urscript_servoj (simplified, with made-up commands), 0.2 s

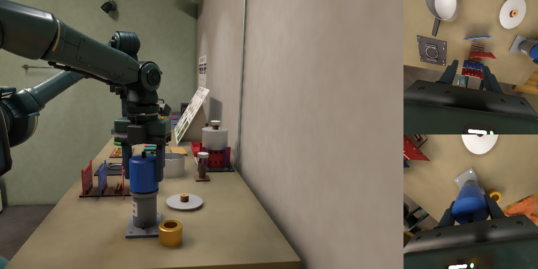R joints 134 15 -131 86 -44 73 155, 483 -90 963, 0 0 -100, 96 -29 0, 62. L joints 129 36 -102 97 -58 98 -120, 420 148 1047, 0 0 -100, 1 -100 0, 56. Torso joints 266. Base. Camera 541 -732 1181, 10 98 -20, 99 -10 2
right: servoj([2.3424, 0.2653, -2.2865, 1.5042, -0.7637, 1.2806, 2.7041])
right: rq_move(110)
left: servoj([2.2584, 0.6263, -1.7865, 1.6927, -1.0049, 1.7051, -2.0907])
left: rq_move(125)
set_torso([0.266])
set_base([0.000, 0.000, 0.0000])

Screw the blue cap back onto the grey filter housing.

right: servoj([2.3423, 0.2655, -2.2873, 1.5074, -0.7642, 1.2802, 2.7056])
right: rq_move(83)
